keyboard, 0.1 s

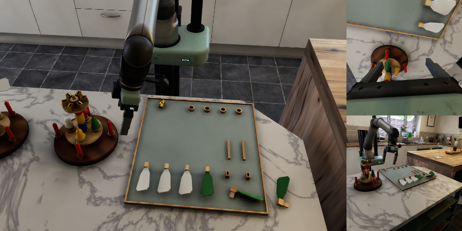R -146 650 624, -27 96 -8, 18 -3 -98, 110. Base. Camera 1699, 0 72 70, 100 0 0

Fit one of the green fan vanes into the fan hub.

> d20 f6 s8 k1 q3 j2
